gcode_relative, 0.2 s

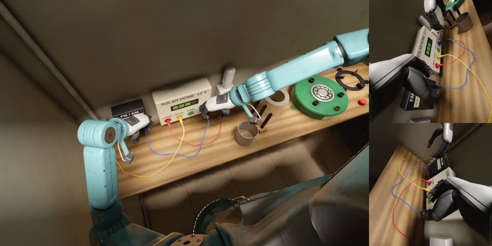R 452 35 211, 12 -3 -99, 40 91 2, 36, tips 15 21 124, 21 72 125, 4 72 125. L 448 307 225, 11 6 -99, -64 77 -2, 47, tips 15 -16 124, 21 -77 126, 4 -78 125. Base. Camera 118 229 821, 48 -11 -87, -27 -96 -3

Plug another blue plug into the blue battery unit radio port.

T1 G91 G1 X9.0 Y0.4 Z-8.9 A-0.1 B0.1 C7.1 S31.1
T1 M100 (thumb) 0.1 -1.2 0.0
T1 M100 (index) -0.3 -0.7 0.0
T1 M100 (middle) 0.0 -0.7 0.0
